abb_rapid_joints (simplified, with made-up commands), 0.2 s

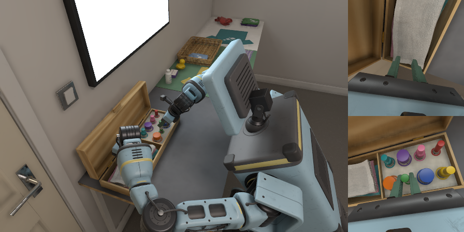R joints 143 33 -101 109 -113 76 -99, 605 -118 90, 58 1 -81, 0 -100 -1, 18. L joints 137 37 -86 89 87 -91 -38, 625 208 116, 24 0 -97, -97 -1 -24, 31. Torso joints 259. Base. Camera 205 697 899, 28 -71 -64, -93 -36 -2
T_ROB_R: MoveAbsJ [142.6,32.8,-100.7,109.3,-112.5,75.5,-99.1], v10, fine, tool0;
T_ROB_R: g_MoveTo 18.2;
T_ROB_L: MoveAbsJ [136.5,37.2,-86.3,88.7,87.0,-91.4,-37.9], v10, fine, tool0;
T_ROB_L: g_MoveTo 30.8;
Set_torso [259.3];
Set_base [0.0,0.0,0.0];

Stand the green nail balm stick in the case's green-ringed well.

T_ROB_R: MoveAbsJ [141.9,33.0,-101.0,109.5,-113.4,75.1,-98.7], v40, fine, tool0;
T_ROB_R: g_MoveTo 14.7;
